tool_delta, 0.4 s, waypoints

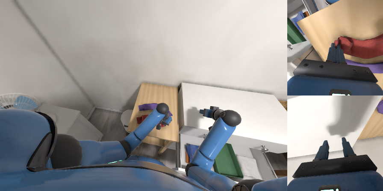R 430 597 324, 12 81 57, -98 0 21, 44. L 167 718 292, 24 97 -1, -74 19 65, 5. Base. Head 11 52. Camera 1054, 0 78 62, 100 0 0

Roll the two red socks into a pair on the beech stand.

R500500500 L497518484531503498501 B500500500
